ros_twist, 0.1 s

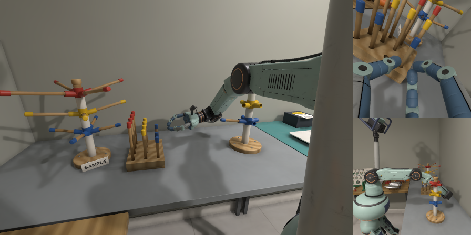R 589 242 103, -18 97 -16, 98 18 -1, 16, tips 0 -28 147, 8 6 146, -8 5 147. Base. Camera -135 335 401, 93 -16 -33, -18 -98 -2

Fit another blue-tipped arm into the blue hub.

twist: {linear: {x: -0.009, y: 0.074, z: -0.010}, angular: {x: 0.06, y: -0.02, z: -0.05}}
gripper: {position: 0.016}
thumb: {thumb_x: 0.000, thumb_y: 0.000, thumb_z: 0.000}
index: {index_x: 0.000, index_y: 0.000, index_z: 0.000}
middle: {middle_x: 0.000, middle_y: 0.000, middle_z: 0.000}
cmd_vel: {linear: {x: 0.000, y: 0.000}, angular: {z: 0.00}}
